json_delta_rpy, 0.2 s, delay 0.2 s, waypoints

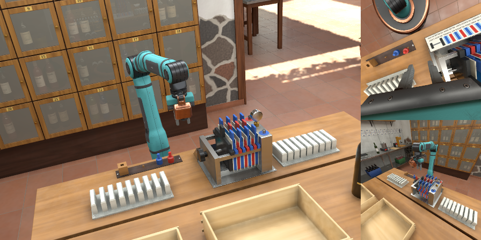R 402 128 1105, 0 0 -100, -4 100 0, 36. Base. Camera 1771 101 1829, -89 1 -46, 7 99 -12

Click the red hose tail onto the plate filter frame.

{"arm": {"position": {"x": -10.5, "y": -68.1, "z": -77.2}, "rotation": {"roll": -0.2, "pitch": 0.2, "yaw": 8.7}}, "base": {"forward": 0.2, "left": 0.7, "turn_left": 0.0}}
